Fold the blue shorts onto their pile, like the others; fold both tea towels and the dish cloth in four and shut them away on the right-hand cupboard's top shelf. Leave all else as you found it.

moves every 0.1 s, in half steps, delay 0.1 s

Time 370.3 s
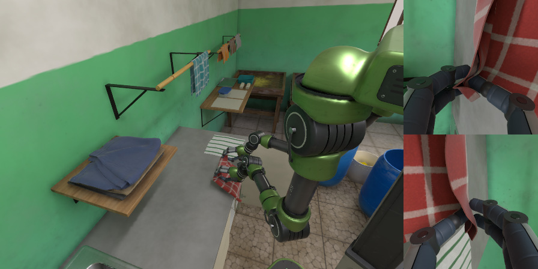C534 R524708491410539519463408513000t500492647i512507648m488508648e632655426 L510708453418538542536592487000t500505642i512492645m488493644e562659346

R478512507 L478512507500500496500
R481514506499500497500 L479514505
R481514506499500497500 L481514506499500497500
R483514504 L483514504
R483512504499500497500 L485512505499500497500
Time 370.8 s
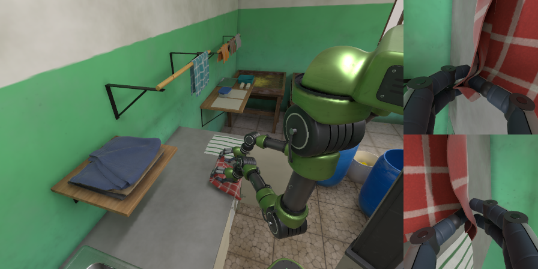C534 R519711493411541519461409514000t500492647i512507648m488508648e627653429 L505711455419541542539591486000t500505642i512492645m488493644e561659349

R488512504 L486512503
R491506501
hold
L501500498
hold
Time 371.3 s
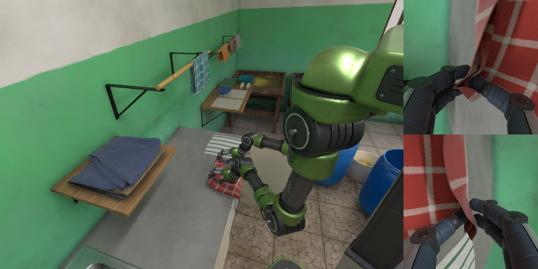C534 R517713494411542519460409514000t500492647i512507648m488508648e623652432 L503713455419542542540591486000t500505642i512492645m488493644e560659351

hold
hold
hold
L503498499
hold
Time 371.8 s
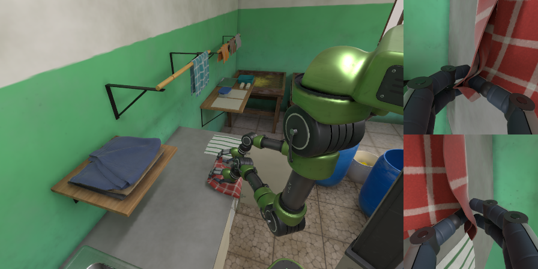C534 R517713494411542519460409514000t500492647i512507648m488508648e623652432 L503713455419542542540591486000t500505642i512492645m488493644e560659351

R503498499
hold
hold
R498500499 L498498499
R493500502 L493500502
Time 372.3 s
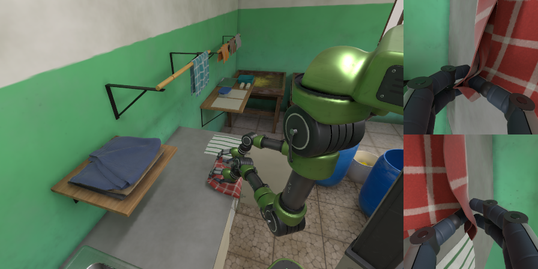C534 R517713494411542519460409514000t500492647i512507648m488508648e623652432 L503713455419542542540591486000t500505642i512492645m488493644e560659351

R488500504500498500500 L490500503500498500500
R485500505 L489500502
R486500503 L489500502
R489498502500498500500 L491500501500498500500
R501494498 L501496498
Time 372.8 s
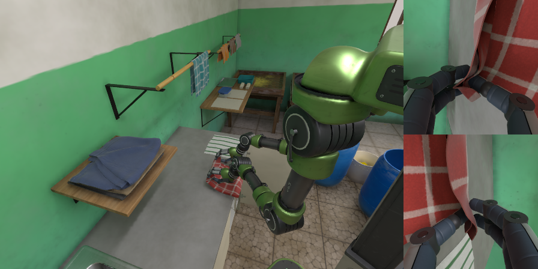C534 R514714495411542518460409514000t500492647i512507648m488508648e621650434 L501713456419542541540591486000t500505642i512492645m488493644e560659353

R510488495 L512490496
R520486493 L520486493
R525486490500502500500 L525484490
R528486489 L526486488500502500500
R530486488 L528486489
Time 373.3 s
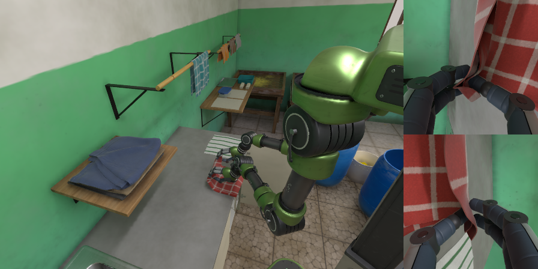C534 R517711494411542518460409514000t500492647i512507648m488508648e623651432 L503711455419542540540591486000t500505642i512492645m488493644e560659352

R533490487 L530490490500502500500
R535492488500502500500 L532492489
R535496486 L535496488500502500500
R537496486 L535498488
R537498486502502501500 L535500486500502500500
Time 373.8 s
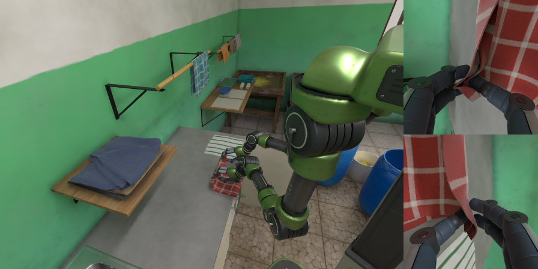C534 R524710491411542519460410514000t500492647i512507648m488508648e629654427 L510710453419542542540591486000t500505642i512492645m488493644e561659348

R540502485 L535502486502502501500
R540504485499504502500 L535504486502504501500
R540508485499504502500 L537506488
R540510485 L535510486499504502500
R538512484502502501500 L535512488
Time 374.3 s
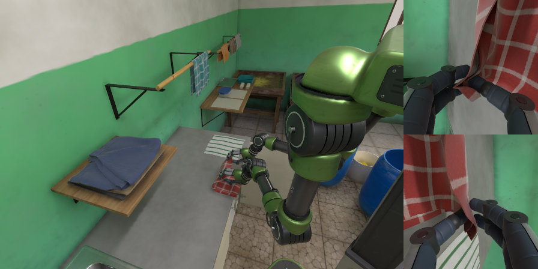C534 R531711489412542520461409515000t500492647i512507648m488508648e636657422 L517710451420542543539591486000t500505642i512492645m488493644e562660344

R537516486502502501500 L533516487
R537518486501504503500 L532518489502504501500
R535518488 L530520488
R533520487 L530520488501504503500
R530520488501502503500 L528522489
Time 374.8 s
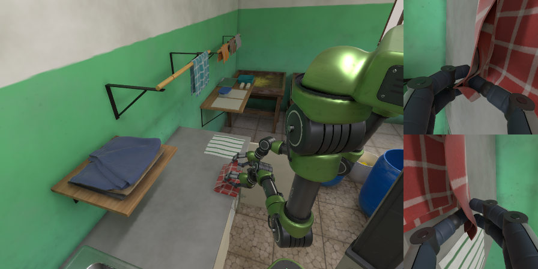C534 R539714486412541523462409515000t500492647i512507648m488508648e643659417 L524714448421541545538591485000t500505642i512492645m488493644e562659341

R530522488501504503500 L525522490501502503500
R528524489 L523522491
R525524490501502503500 L523524491501504503500
R523524491501502503500 L520524493
R520522493501502503500 L518524492501502503500
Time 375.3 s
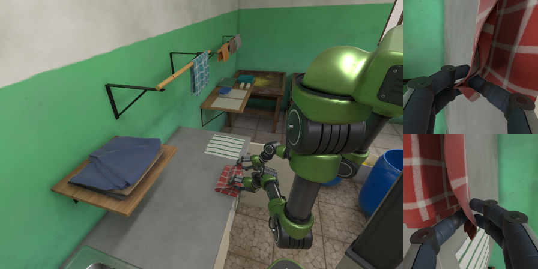C534 R546720484411539524464408515000t500492647i512507648m488508648e647659413 L530720446421539547536592485000t500505642i512492645m488493644e562659340

R516520491501502503500 L515520493501502503500
R514518492 L513518494
R511512493
L505506498
hold
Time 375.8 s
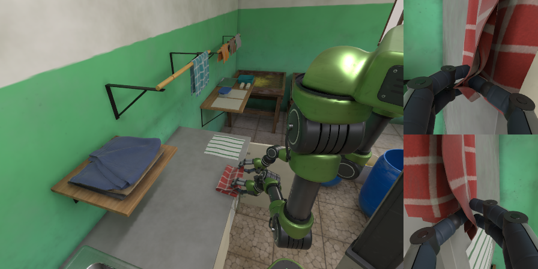C534 R549724483411538525465407515000t500492647i512507648m488508648e649659411 L533724446421537548534593485000t500505642i512492645m488493644e562659340

hold
L501498498
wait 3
R500498500
hold
hold
R501498498
hold
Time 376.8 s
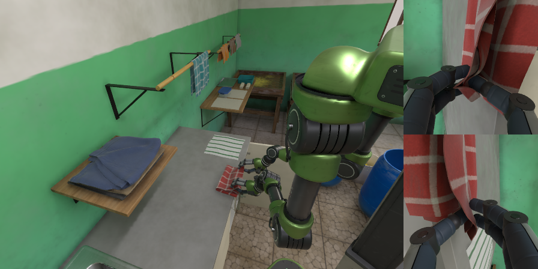C534 R549724483411538526465407515000t500492647i512507648m488508648e649659411 L533724446421538548535593485000t500505642i512492645m488493644e562659340

hold
R502500494500502500500 L500500496502502501500
R505502491500504500500 L500502494502504501500
R507504488502506501500 L499504491500506500500
R508504486502508501500 L499504491500508500500
R508504484500508500500 L498506489500508500500
R510504485500508500500 L500506489500508500500
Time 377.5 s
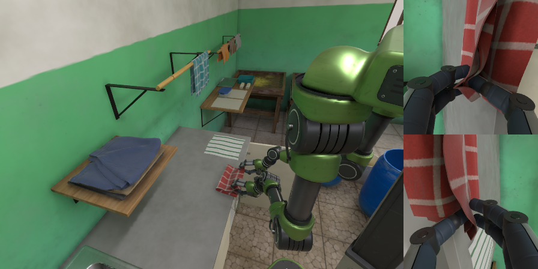C534 R550725481412537529466407516000t500492647i512507648m488508648e650659410 L532725445422537551534593484000t500505642i512492645m488493644e562659338

R510504485500508500500 L500506489500508500500
R510506485500508500500 L499506491500508500500
R510506485500508500500 L499506491500508500500
R509506486500508500500 L499506491500508500500
R507504488 L499504491502506501500
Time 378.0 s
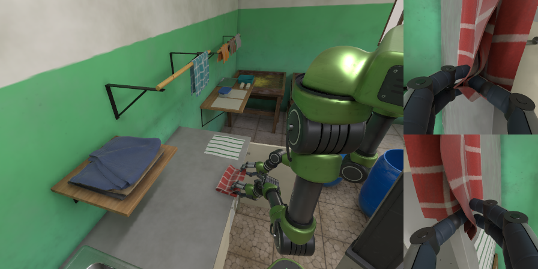C534 R552726478414538534467407518000t500492647i512507648m488508648e653660407 L532726443425537555533593482000t500505642i512492645m488493644e561659335

R507504488500506500500 L499504491500506500500
hold
L501500496500502500500
hold
hold
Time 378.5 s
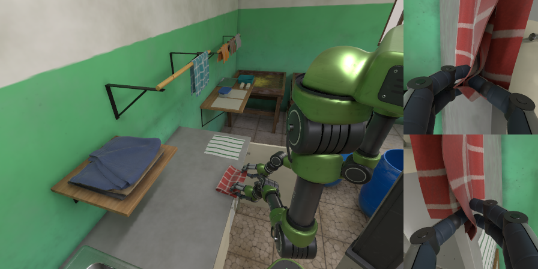C534 R553727477415538537467407519000t500492647i512507648m488508648e655659405 L532727442428537558532593481000t500505642i512492645m488493644e561659332

hold
R497500501 L497500501
R495500502 L495500502
R492498503 L492500505
R492498503m500489495 L492498503m500512495
R493496502t500510495i500492496m500492496 L493496502t500491496i500509496m500509497
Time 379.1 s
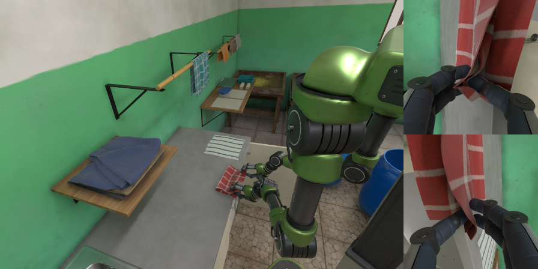C534 R552727477415538537467407519000t500492647i512507648m488508648e654659406 L531727443428537558532593481000t500505642i512492645m488493644e562659333

R496496500t500504498i500497498m500497498 L496494500t500502501i500499500m500499500
R497492501t500493499i500508499m500507499 L497492501t500510504i500494502m500493502
R497490501t500498499i500502499m500501499 L498490499t500512504i500492502m500491502
R497488501t500489499i500511499m500510499 L497490501t500515503i500489502m500488502
R497488501t500497500i500504500m500503500 L497488501t500506501i500494501m500494501
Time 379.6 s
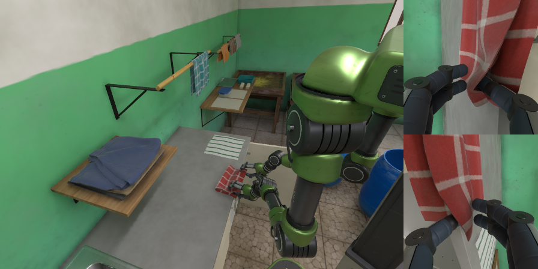C534 R551726478415538537467407519005t500488646i512510647m488511647e653660407 L530726443428537558532593481007t500512645i512488646m488488646e562659333

R497488501t500489500i500511500m500511500 L497488501t500507500i500492500m500493500
R497488501t500497500i500504500m500504500 L497488501t500504500i500497500m500497500
R497488501t500490500i500510500m500510500 L498488499t500508500i500493500m500493500
R497488501 L498490499t500505500m500494500
Rm500506500 L498492499
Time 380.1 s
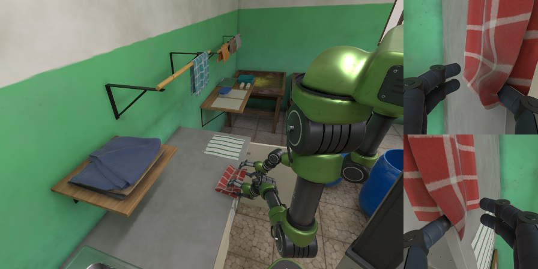C534 R550724479415538537467408519027t500477645i512521647m488521647e653660407 L529724444428537558532593481030t500525646i512478647m488478647e562659333

R501494498 L501496498
R511498493 L509498493
R521498489 L519498484
R532500484 L526498478
R537502482 L531500473
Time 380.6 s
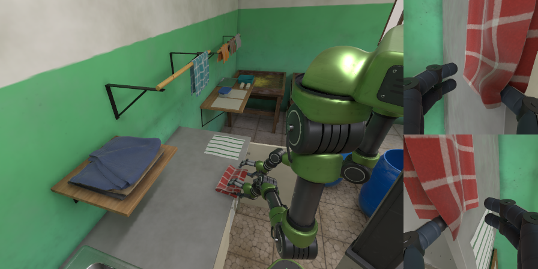C534 R552723478415538537467407519035t500473645i512526647m488525647e654659406 L531723442428537558532593481035t500527646i512475647m488474647e562659332

R539502481 L534502472
R542502480 L537502471
R542502480 L535502470
R541504481501500503500t500497500i500503500m500503500 L534502472t500503500i500496500m500497500
R528506489502496505500 L529508479502496505500
